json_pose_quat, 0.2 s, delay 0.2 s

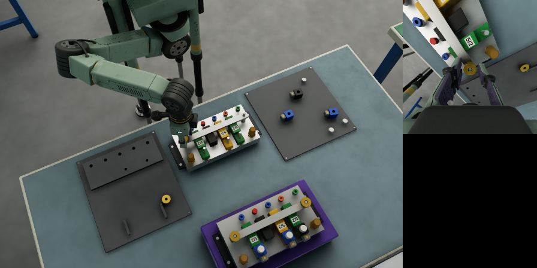R 583 -106 95, 0 0 -100, 85 -52 0, 34. Base. Camera 1079 -246 1149, -41 17 -90, 41 91 -2
{"arm": {"position": [0.583, -0.106, 0.095], "rotation": [0.002, 0.872, 0.490, 0.001], "gripper": 0.034}, "base": [0.000, 0.000, 0.000]}

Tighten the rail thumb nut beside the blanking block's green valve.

{"arm": {"rotation": [0.001, 0.634, 0.774, 0.002]}}
